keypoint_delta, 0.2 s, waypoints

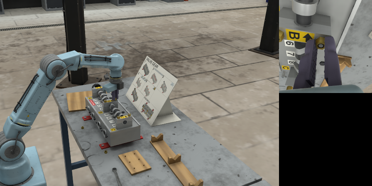R -115 739 1479, -1 100 -1, 65 1 76, 12. Base. Camera 922, 1 43 90, 100 -1 0

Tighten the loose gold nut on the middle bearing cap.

R502500496502500518498500485 B500500500
